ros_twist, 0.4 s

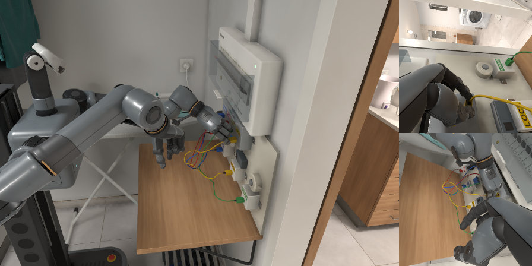R 451 -300 333, 3 -8 -100, 59 81 -5, 18, tips 17 23 123, 26 70 125, 6 44 74, -13 40 66. L 678 -98 270, 72 8 -69, -26 95 -16, 2, tips 17 -35 124, 25 -62 126, 6 -44 75, -13 -40 66. Base. Camera 417 -982 815, 15 85 -50, 99 -16 3

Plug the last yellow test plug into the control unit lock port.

right_twist: {linear: {x: -0.002, y: -0.001, z: 0.000}, angular: {x: 0.00, y: 0.00, z: 0.00}}
right_gripper: {position: 0.018}
right_thumb: {thumb_x: 0.000, thumb_y: 0.000, thumb_z: 0.000}
right_index: {index_x: 0.000, index_y: 0.000, index_z: 0.000}
right_middle: {middle_x: 0.000, middle_y: 0.000, middle_z: 0.000}
right_ring: {ring_x: 0.000, ring_y: 0.000, ring_z: 0.000}
left_twist: {linear: {x: 0.001, y: -0.003, z: 0.001}, angular: {x: 0.00, y: 0.00, z: -0.01}}
left_gripper: {position: 0.001}
left_thumb: {thumb_x: 0.000, thumb_y: 0.000, thumb_z: 0.000}
left_index: {index_x: 0.000, index_y: 0.004, index_z: -0.001}
left_middle: {middle_x: 0.000, middle_y: 0.000, middle_z: 0.000}
left_ring: {ring_x: 0.000, ring_y: 0.000, ring_z: 0.000}
cmd_vel: {linear: {x: -0.001, y: 0.000}, angular: {z: -0.002}}
